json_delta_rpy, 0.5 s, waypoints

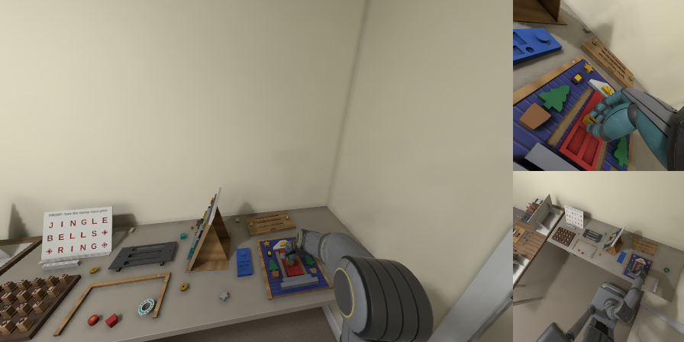R 498 -75 36, -8 3 -100, 99 -7 -8, 7, tips 13 29 104, 20 48 105, 6 49 105. Base. Camera 31 143 643, 91 -15 -39, -17 -99 0

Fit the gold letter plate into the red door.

{"arm": {"position": {"x": -0.1, "y": 2.2, "z": -1.4}, "rotation": {"roll": -2.7, "pitch": -5.0, "yaw": 0.1}, "grip": 0.00, "thumb": {"thumb_x": 1.9, "thumb_y": 15.0, "thumb_z": -5.0}, "index": {"index_x": -1.6, "index_y": -7.9, "index_z": -3.0}, "middle": {"middle_x": -0.3, "middle_y": -5.2, "middle_z": -2.3}}, "base": {"forward": -0.2, "left": 0.1, "turn_left": 0.0}}
